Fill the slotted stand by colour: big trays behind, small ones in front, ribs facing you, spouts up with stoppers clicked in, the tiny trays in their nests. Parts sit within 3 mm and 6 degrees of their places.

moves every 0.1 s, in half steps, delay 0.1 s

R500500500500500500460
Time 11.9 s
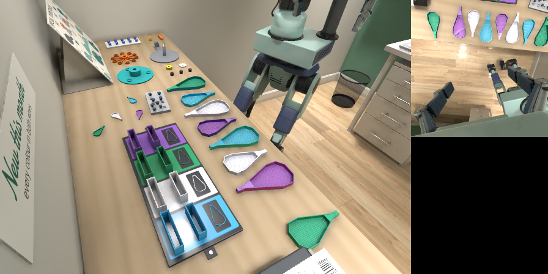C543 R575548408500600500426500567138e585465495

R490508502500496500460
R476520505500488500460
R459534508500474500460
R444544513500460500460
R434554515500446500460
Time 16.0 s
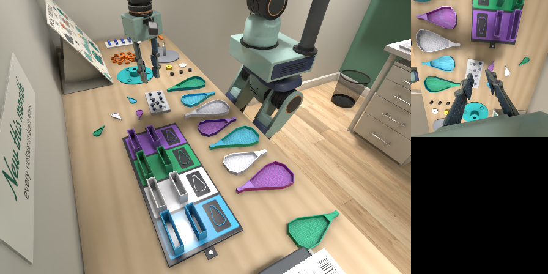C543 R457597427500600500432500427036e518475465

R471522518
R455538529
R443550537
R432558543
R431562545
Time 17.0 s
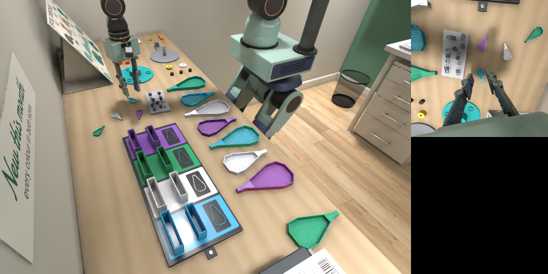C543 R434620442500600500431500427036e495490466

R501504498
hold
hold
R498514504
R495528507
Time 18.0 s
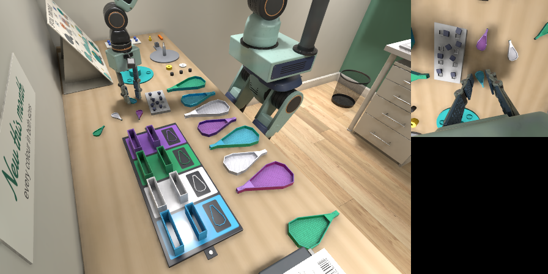C543 R434629442500600500431500427036e490495465

R500506500
hold
hold
hold
R500500500500498500484
hold
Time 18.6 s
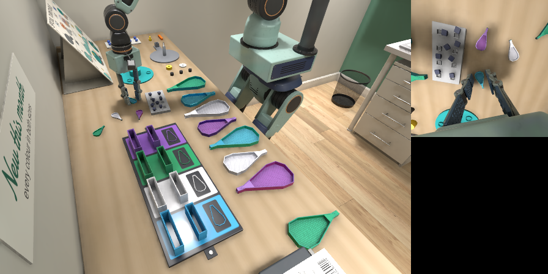C543 R433630442500600500432500427036e490496464

R500500500500500500500
hold
hold
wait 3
R500480500
R503458497
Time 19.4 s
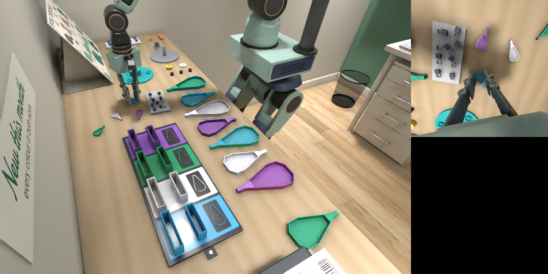C543 R434630442500600500432500427024e490496465

R516442478500502500500
R528440455
R545448430501504498500
R557460411501506498500e547476457
R563474398500508500500
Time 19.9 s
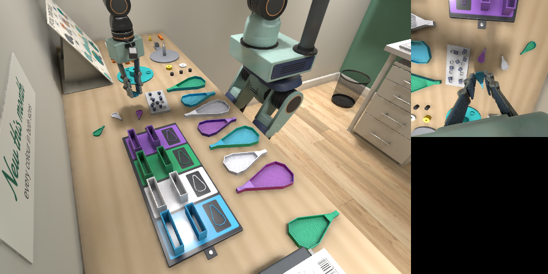C543 R441615431500600500430500429024e499488463

R565484397500508500500
R565492397500508500500
R565494399500508500500
R566496396498508499500
R566496396498510499500
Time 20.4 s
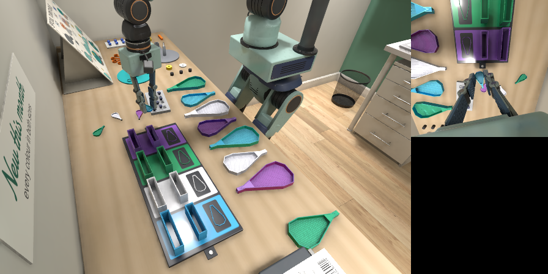C543 R459612403499600500425500434024e510486449

R565498399500510500500
R565500397500510500500
R565500397498510499500e532522446
R565500397498510499500
R565502397498508499500
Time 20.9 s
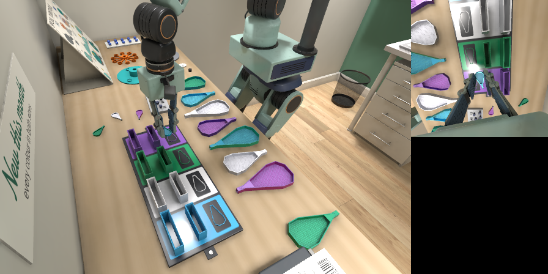C543 R478611375500600500419500442024e518490435

R565504397498508499500
R565504397500508500500
R565504397500508500500
R566508396498508499500
R563514397497508501500
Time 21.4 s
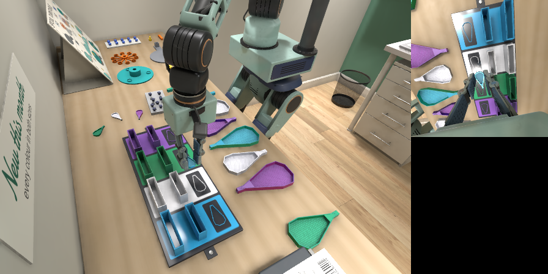C543 R496612347500600501414501448024e526501420

R563522398497508501500
R560528404498506499500
R551534422498504499500
R536538441
R518534468
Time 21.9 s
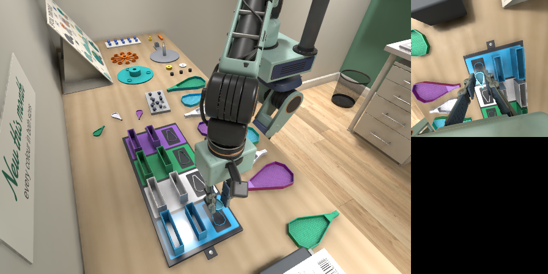C543 R513620323500600501412501453024e533523405

R505528489
R500514500
hold
R500498500500502500500
hold
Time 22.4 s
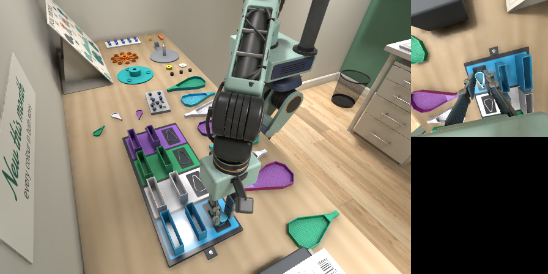C543 R514624320500600500411500453024e534529402

hold
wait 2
R495506502500498500500
R491512505
R494514504
R497510501498500499500
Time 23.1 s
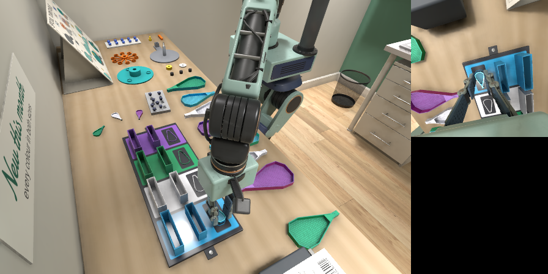C543 R513626321500600500412500453024e533530402

R500508500
R500506500
R501506498
R501504498
R500502500
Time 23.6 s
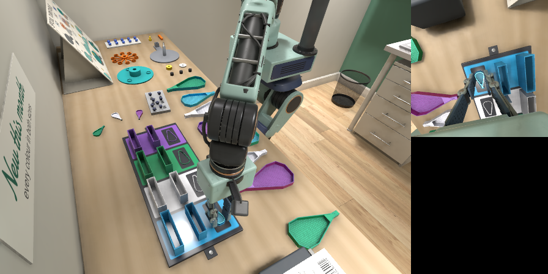C543 R513628321501600500412500453024e533530402

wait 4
R502502501
hold
hold
R500502500500500500511
hold
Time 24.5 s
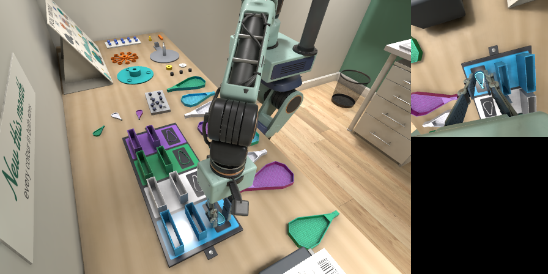C543 R513628321500600499412500453024e533530402

hold
hold
hold
hold
R500488500
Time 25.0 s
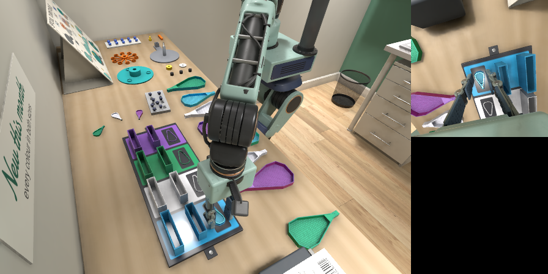C543 R513628321501600499412500453035e533530402

R500470500
R493450506
R480436516501504498500
R458434532501510498500
R432446552502514501500e480440533
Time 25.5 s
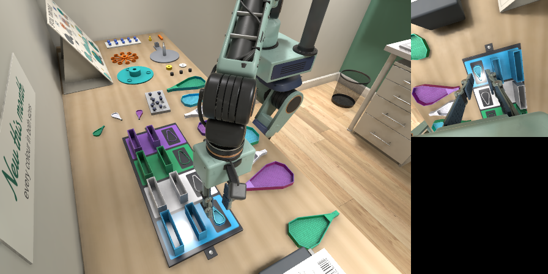C543 R510617323501600499411501455035e532524404

R418464565502516501500e474444535
R412478569500518500500
R409486570500520500500
R406490573502522501500
R406494573503522499500
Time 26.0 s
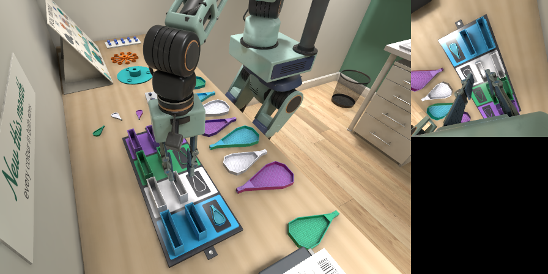C543 R484608343500600499404500473035e522508416

R409498570500522500500
R409500570502524501500
R409498570502526501500
R407500571500524500500
R409500570500524500500
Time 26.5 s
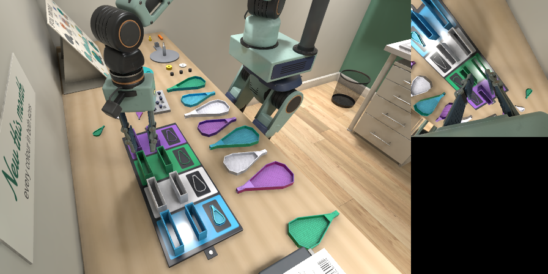C543 R461608360501600500400501494035e513505423

R407502571502524501500
R408504569502522501500
R409506570499522502500
R409510572499520502500e458524521
R409516570500518500500
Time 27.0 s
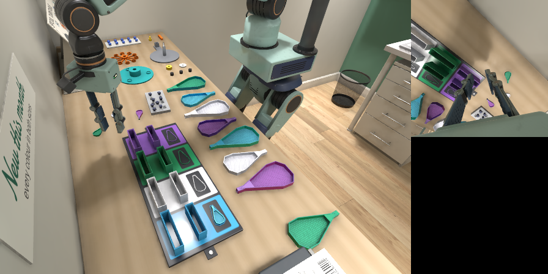C543 R436609379500600500401500515035e501508431

R411526566502516501500
R423534559501514503500
R445542542499510502500
R468540523499506502500
R487532510
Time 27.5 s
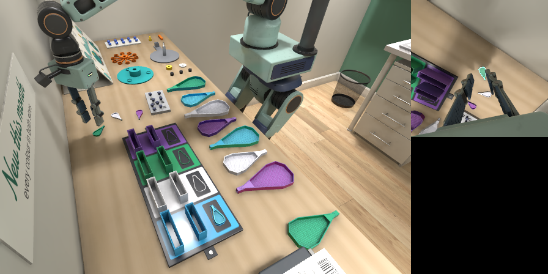C543 R415618394500600500404500528035e488520436

R497520501
R500508500
hold
hold
R500514500
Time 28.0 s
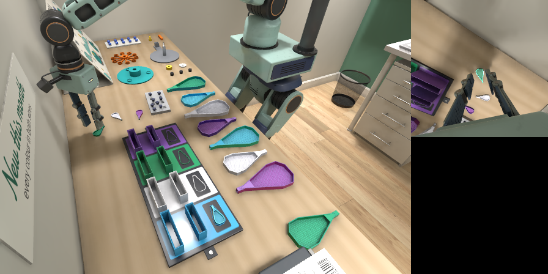C543 R415621395500600500404500528035e487522436

R500528500
R499534502
R499526502
R500520500
R500516500
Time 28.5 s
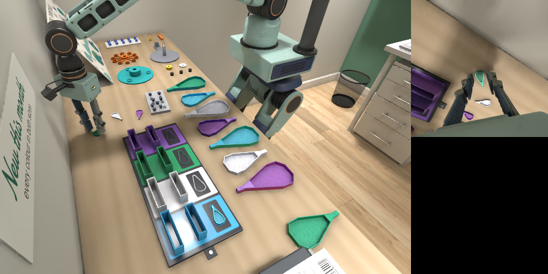C543 R414628395500600500404500528035e486525436

R500510500
R500506500
hold
hold
hold
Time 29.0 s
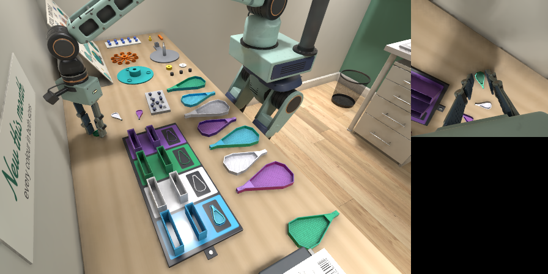C543 R415630395500600500404500528035e485527435

hold
hold
R500500500500500500485
hold
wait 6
R500478500
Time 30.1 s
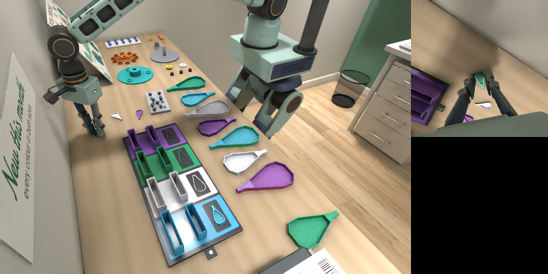C543 R415630395500600500404500528024e486527435

R503454499
R521436492500494500500
R545432482500486500500
R576440469502478501500
R602460461503472499500
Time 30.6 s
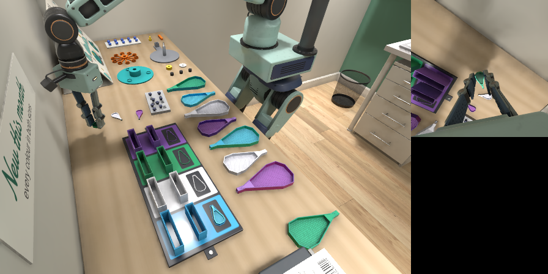C543 R421616392499600499402499521024e494512436

R612478456501468498500
R617488454501464498500
R619496455501462498500
R618500452501462498500e556464485
R617502454501462498500
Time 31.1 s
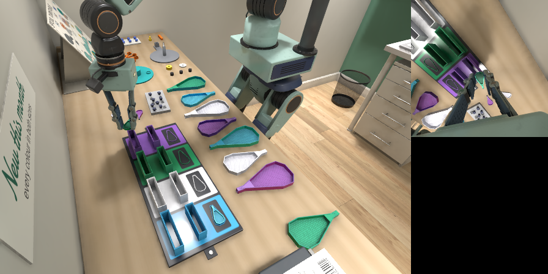C543 R449612382499600500400499492024e507499434

R617506454501464498500
R615516455501466498500
R608526457501470498500
R588540466501478498500
R560548476500486500500
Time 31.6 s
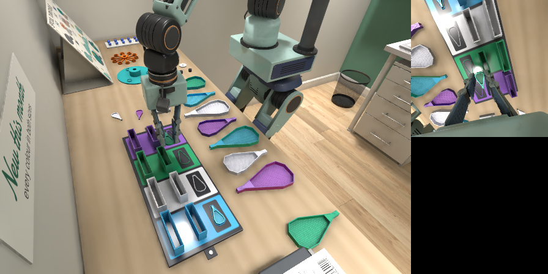C543 R481615370499600500408500460024e520493429

R529544488498492499500
R508530497
R499516502
hold
R500500500
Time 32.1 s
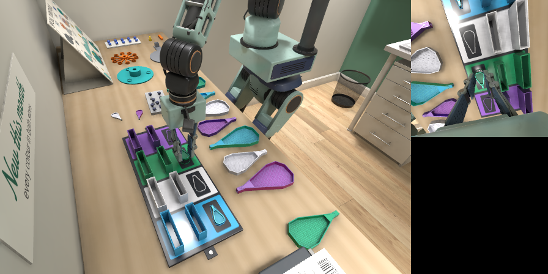C543 R489625367500600500411500454024e521497425

hold
hold
R500506500501502498500
R498510499501504498500
R498512499
R499510497
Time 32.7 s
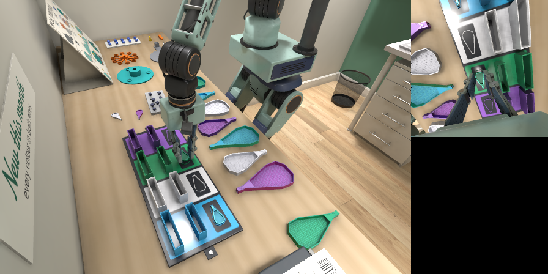C543 R489626367501600500411501455024e521498425

R501510498
R501508498
R500506500
R500504500
hold
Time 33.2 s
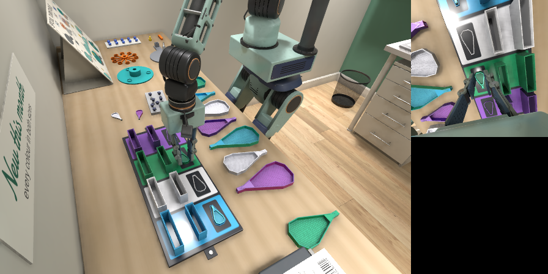C543 R489628367500600500410500455024e520499424

hold
R500502500498500499510
hold
R501502498500500500500
hold
R500500500
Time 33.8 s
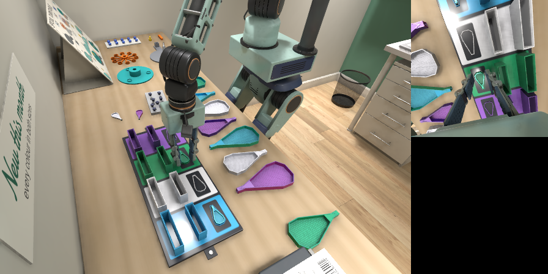C543 R489628366501600500411500455034e520499424

hold
R500490500
R500472500
R492456509500502500500
R479452528
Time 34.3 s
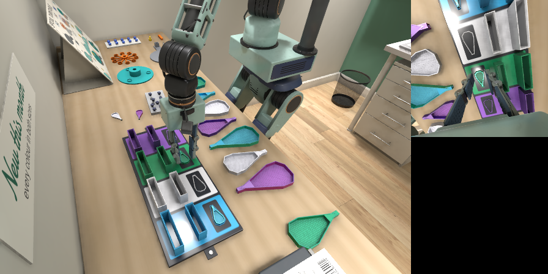C543 R489624367500600499410500456034e521498425

R461460551500506500500
R445478572500510500500e486474538
R435490587501512498500
R431496590503512499500
R431496590502512501500
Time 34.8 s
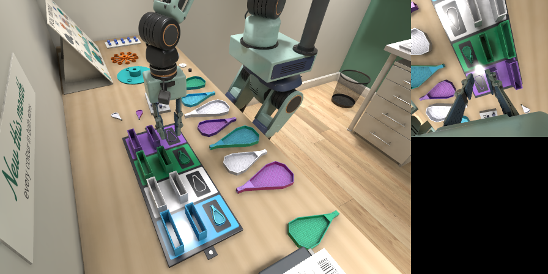C543 R475617384501600499407500463034e518490435

R431498590502514501500
R431498590500514500500
R431498590500514500500
R430498592502514501500
R434500589502512501500
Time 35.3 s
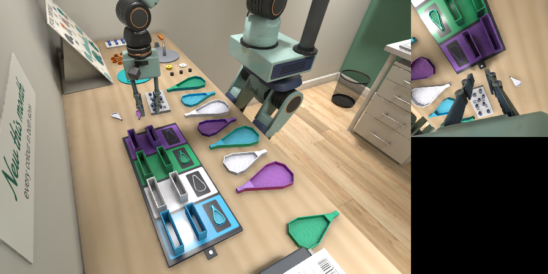C543 R456616409500600499403500475034e509487447

R440506579502510501500e472508525
R454514563500506500500e476512516
R471522538500504500500e480514507
R487524514e486512498
R497518501e492508494
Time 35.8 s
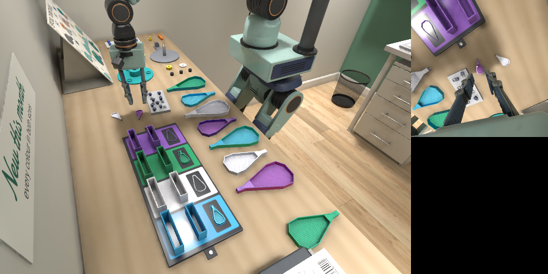C543 R443620426501600500402501482034e502490453

Re497504497
hold
hold
hold
R500516500502500501500
R498530499
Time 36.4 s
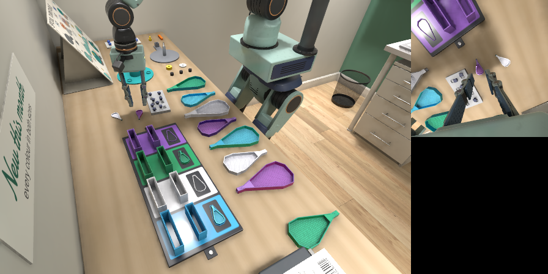C543 R443621425500600500402500482034e501491453

R498534499
R500528500
R502520501
R500516500
R500510500
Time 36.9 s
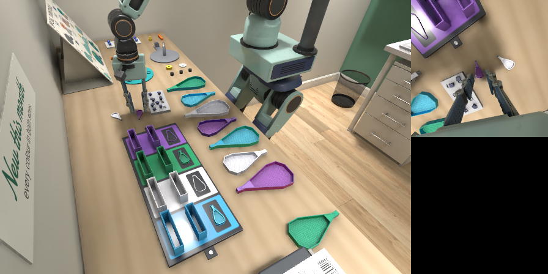C543 R443629425500600501402500482034e498495450

R500506500
hold
hold
hold
R500500500500498500486
hold
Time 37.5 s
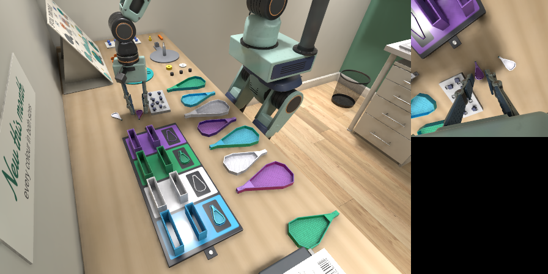C543 R443630425500600501402500482034e497495450

hold
hold
hold
hold
R500482500
R501460498500504500500
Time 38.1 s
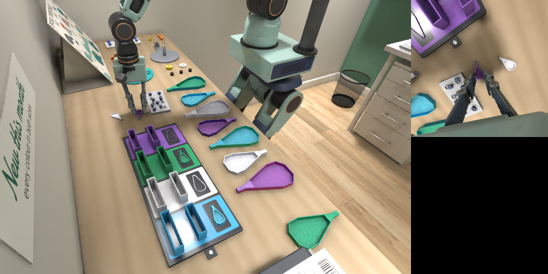C543 R443630425500600501402500481024e497495450

R507442494500524500500
R513438486500548500500
R524444475502570501500
R535456465502584501500
R540472458500590500500
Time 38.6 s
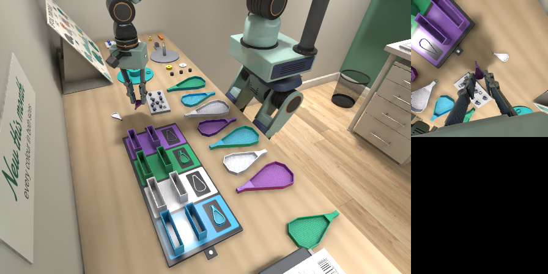C543 R446616422500600501401500515024e506488450

R540484458500592500500
R537492459500592500500
R537496459500592500500
R539498460500594500500e543504460
R539500460499594502500e546506459
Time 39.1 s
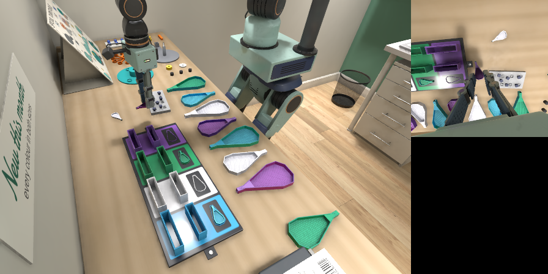C543 R457612411500600501447499585024e518486441

R539502460499592502500
R539502460500592500500
R540504458500594500500
R538510457500592500500
R540520456499590502500
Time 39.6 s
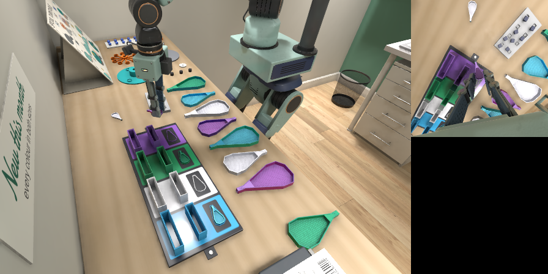C543 R468612400500600501532499595024e530488430

R540530456499588502500
R532538466499572502500
R521544476500556500500e520534463
R511538489498530499500e507526473
R503528497e497514488
